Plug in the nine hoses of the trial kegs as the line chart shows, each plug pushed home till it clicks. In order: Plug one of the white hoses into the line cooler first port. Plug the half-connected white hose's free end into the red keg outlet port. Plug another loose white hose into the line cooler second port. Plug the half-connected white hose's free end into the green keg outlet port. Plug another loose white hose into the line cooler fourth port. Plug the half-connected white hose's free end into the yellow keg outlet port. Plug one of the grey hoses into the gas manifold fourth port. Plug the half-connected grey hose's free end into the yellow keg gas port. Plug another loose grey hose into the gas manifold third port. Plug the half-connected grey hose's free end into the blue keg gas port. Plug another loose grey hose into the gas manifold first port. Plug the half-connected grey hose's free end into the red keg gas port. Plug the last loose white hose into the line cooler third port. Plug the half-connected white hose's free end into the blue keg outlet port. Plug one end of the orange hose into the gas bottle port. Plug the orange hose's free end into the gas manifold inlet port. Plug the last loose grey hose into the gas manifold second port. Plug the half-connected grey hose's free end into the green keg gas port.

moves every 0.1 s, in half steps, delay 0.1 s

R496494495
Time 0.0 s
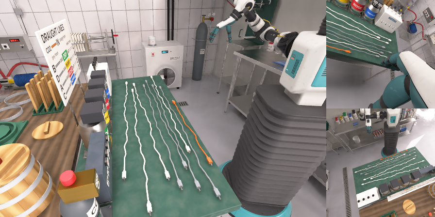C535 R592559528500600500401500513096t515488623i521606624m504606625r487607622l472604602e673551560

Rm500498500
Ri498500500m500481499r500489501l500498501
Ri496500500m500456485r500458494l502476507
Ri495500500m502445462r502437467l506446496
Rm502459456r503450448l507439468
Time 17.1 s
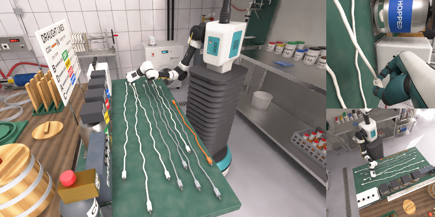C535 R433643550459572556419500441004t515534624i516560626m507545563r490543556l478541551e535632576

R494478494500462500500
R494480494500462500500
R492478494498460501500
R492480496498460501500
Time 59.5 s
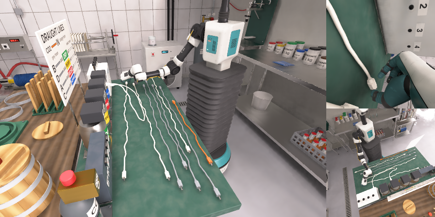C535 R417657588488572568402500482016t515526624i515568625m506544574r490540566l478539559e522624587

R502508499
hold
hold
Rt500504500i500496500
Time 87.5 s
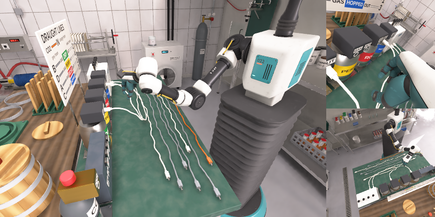C535 R455601429475596508442478578015t515526624i516568625m506544574r490541566l479540559e538608432

R524514528523472486500
R523516526524472488500
R523520524525470488500
R520522523525470488500
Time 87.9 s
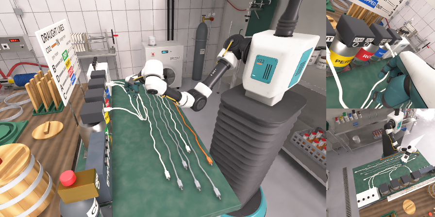C535 R459605435481596519425473560015t515526624i516568625m506544574r490541566l479540559e542614437

R520524523523472486500
R522526522523472486500
R522526522523470486500
R522526522524470488500
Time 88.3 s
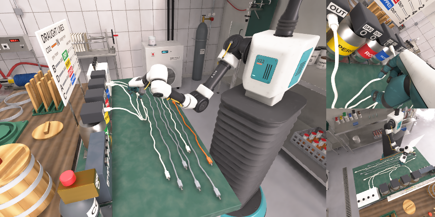C535 R463610441485593532412472538015t515526624i516568625m506544574r490541566l479540559e546621443

R522526522524472488500
R522526522524472488500
R519524521522474489500
R516518516516480491500
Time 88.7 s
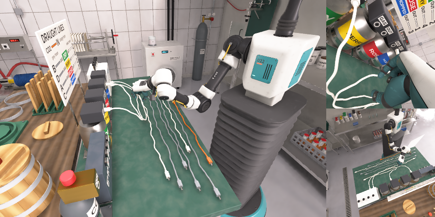C535 R467616446485588545404476514015t515526624i516568625m506544574r490541566l479540559e552626450

R511510509510488493500
R506502504
R504498501502498499500
hold
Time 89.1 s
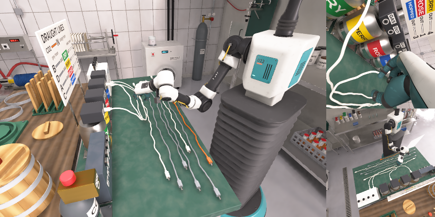C535 R468619448485586549402480505015t515526624i516568625m506544574r490541566l479540559e555628454

R502496499
hold
B499498500
B498494500
B496490500
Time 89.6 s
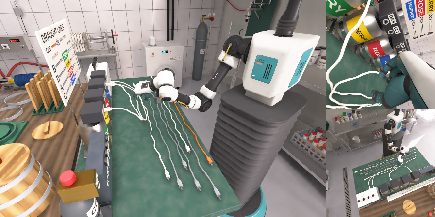C535 R468619449485586549402480505015t515526624i516568625m506544574r490541566l479540559e555628455

B494485500
B492481500
B491477501
B489474501
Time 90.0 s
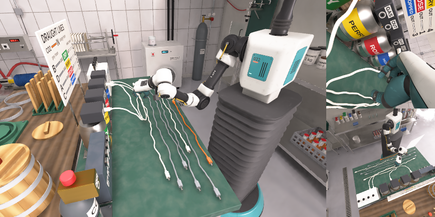C535 R466619456485586549402480505015t515526624i516568625m506544574r490541566l479540559e553628461

B487470500
B486467500
B485464500
B484461501
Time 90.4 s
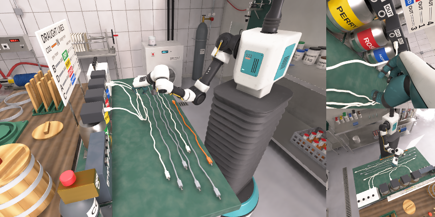C535 R463619469484586549402480505015t515526624i516568625m506544574r490541566l479540559e550628474

B483458501
B482457501
B481455500
B481454500
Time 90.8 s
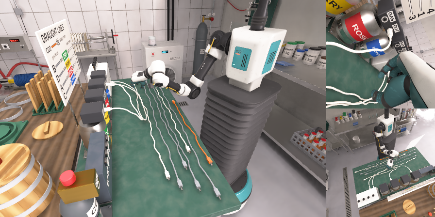C535 R458619488484586549402480504015t515526624i516568625m506544574r490541566l479540559e546628492

B481453500
B480452501
B480452501
B481452501
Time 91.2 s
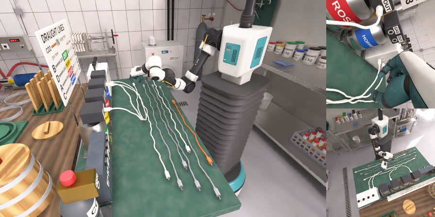C535 R453619508484586549402480504015t515526624i516568625m506544574r490541566l479540559e541628512

B481453500
B481454500
B482456501
B483459501
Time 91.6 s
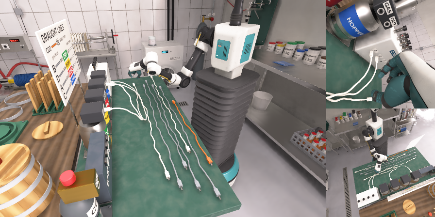C535 R448619529484586549402480504015t515526624i516568625m506544574r490541566l479540559e535628533

B484460500
B485463500
B486466501
B487469501
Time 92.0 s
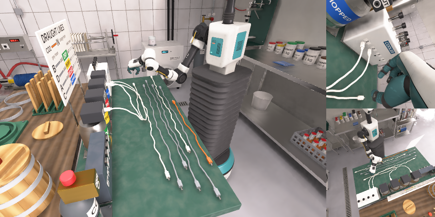C535 R444619546484586549402480504015t515526624i516568625m506544574r490541566l479540559e531628550

B488472500
B490476500
B492480500
B494485500
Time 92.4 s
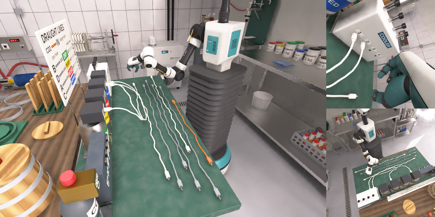C535 R441619557484586549402480504015t515526624i516568625m506544574r490541566l479540559e528628563

B495489500
B497493500
hold
hold
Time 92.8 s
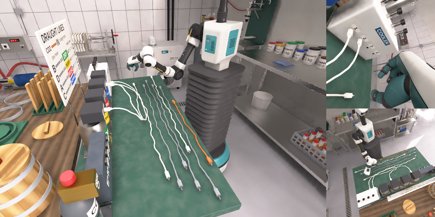C535 R440618562484586549402480504015t515526624i516568625m506544574r490541566l479540559e526628568

hold
R500506506504496499500
R499518517507492496500
R495534531512484492500
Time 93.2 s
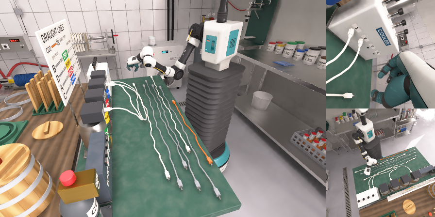C535 R439620562484585550402480502015t515526624i516568625m506544574r490541566l479540559e526628569

R495548542518478490500
R493558549522474489500
R493562549522472489500
R493562549522472489500
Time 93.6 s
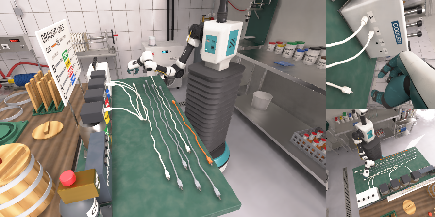C535 R437630571482579558402489484015t515526624i516568625m506544574r490541566l479540559e529630582

R493556544520474489500
R496540533516480491500
R499526521511486494500
R501510508
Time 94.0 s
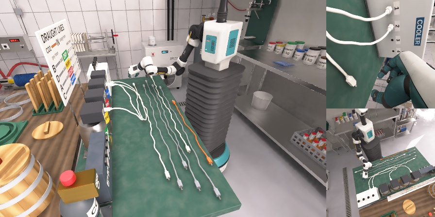C535 R435641580477572565405499467015t515526624i516568625m506544574r490541566l479540559e532630596

hold
hold
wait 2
R500514500
R501532502
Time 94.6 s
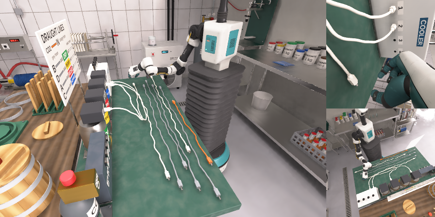C535 R435642581476572565406500466015t515526624i516568625m506544574r490541566l479540559e533629598

R503550501
R502558499500498500500
R502556499
R502544499
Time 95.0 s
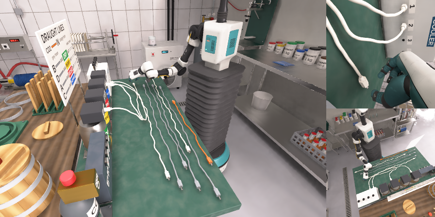C535 R435652581476572565406500465015t515526624i516568625m506544574r490541566l479540559e536631598

R502528499
R502516499
hold
hold
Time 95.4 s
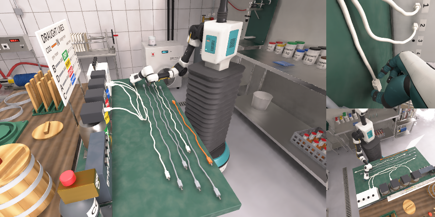C535 R435659581476572565406500465015t515526624i516568625m506544574r490541566l479540559e538632597

hold
Rt500504500i499496500
hold
Rt500504500i500496500
Rt500504500i500495500
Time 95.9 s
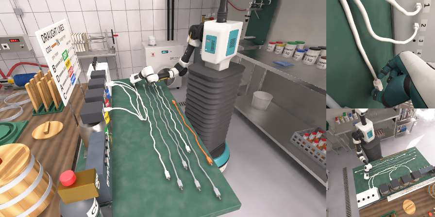C535 R435660581476572565406500465011t515529624i515566625m506544574r490541566l479540559e538632597

hold
Rt500504500i500495500
Rt501505498i501494498
Rt502518494i503482493m500500498r500500498l500500498
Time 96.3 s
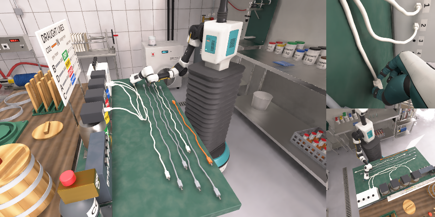C535 R435660581476572565406500465007t515532625i515562626m506544574r490541566l479540559e538632597

Rt504529487i506471486m500500497r500500497
Rt504533485i506469484m500500497l501500497
Rm500500497r500500497
Rm500500497r500500497l501501498
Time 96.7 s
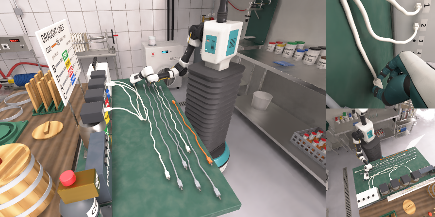C535 R435660581476572565406500465004t515533624i516560625m506544571r490540563l479540557e538632597

Ri506469484m500500497l500500498
Rm500500497r500500497l500500498
hold
R502492499m500500497r499501497l500501498
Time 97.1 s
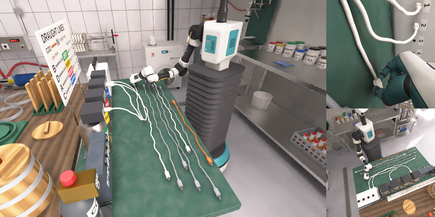C535 R435660581476572565406500465004t515534624i516560625m507544568r491540559l479540554e538632597

R502486499
R501470497m500500497l500501498
R498454494500498500500
R493440485500492500500m500501498r500501499l500501499
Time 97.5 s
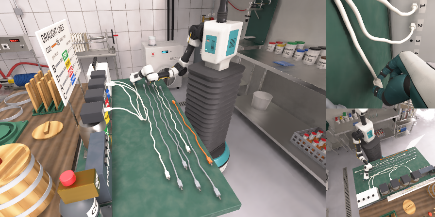C535 R435656581475572565406500465004t515534624i516560625m507544564r490541557l478541552e538631597

R488434476500486500500
R480430464500480500500
R474430454500472500500
R470434447500468500500
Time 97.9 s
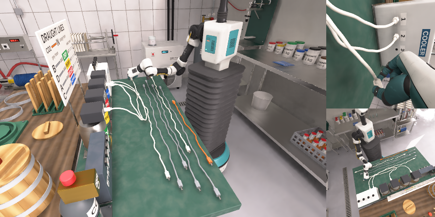C535 R431643575468572562411500454004t515534624i516560625m507545563r490542556l478542551e533630597

R470438445500468500500
R474448454500472500500
R483462466500480500500
R492478482500488500500
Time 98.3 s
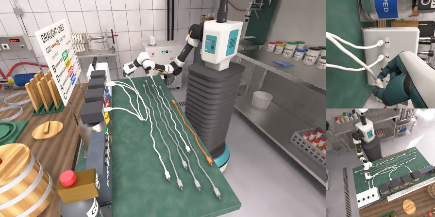C535 R425632565456572554423500436004t515534624i516560625m507545563r490542556l478542551e526628592

R498488492
R502494499498498501500
hold
hold
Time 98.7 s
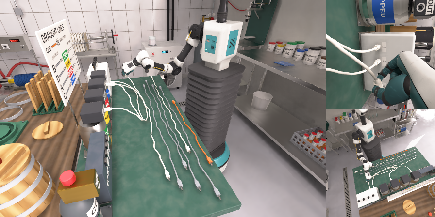C535 R424630563454572552425500434004t515534624i516560625m507545563r490542556l478542551e524627591

hold
B499498500
B497493500
B493484499
B489475499
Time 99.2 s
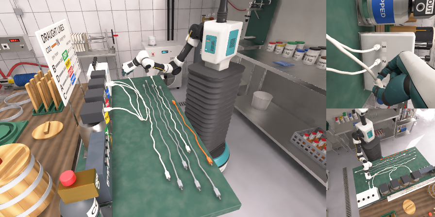C535 R424630564454572552425500434004t515534624i516560625m507545563r490542556l478542551e524627593

B486469498
B485466498
B485467499
B487471499
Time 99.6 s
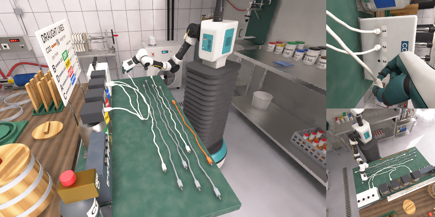C535 R421630579454572552425500434004t515534624i516560625m507545563r490542556l478542551e522627607

B491479499
B495489499
R501496491
hold
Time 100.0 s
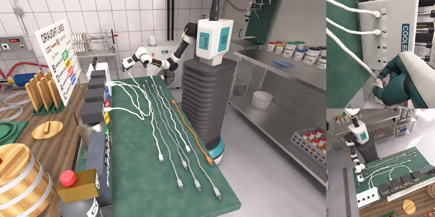C535 R419630589454572552425500434004t515534624i516560625m507545563r490542556l478542551e520627616

hold
hold
hold
hold
